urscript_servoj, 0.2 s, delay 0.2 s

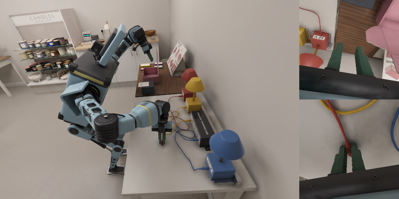R joints 133 57 -110 103 -99 95 -36, 504 -403 815, -6 -35 -93, 99 -15 -1, 11. L joints 160 40 -89 109 -75 97 -111, 482 171 1102, 35 1 -93, 0 100 1, 26. Torso joints 314. Base. Camera 488 -927 1484, -4 82 -57, 100 -1 -9
servoj([2.3289, 1.0027, -1.9222, 1.7966, -1.7348, 1.6550, -0.6322]) # right
rq_move(230) # right
servoj([2.7900, 0.7032, -1.5603, 1.9006, -1.3091, 1.6859, -1.9338]) # left
rq_move(195) # left
set_torso([0.314])
set_base([0.000, 0.000, 0.0000])

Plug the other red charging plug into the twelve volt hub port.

servoj([2.3639, 1.0226, -1.9084, 1.8335, -1.7464, 1.6707, -0.7438]) # right
rq_move(255) # right
set_base([0.000, 0.000, -0.0001])
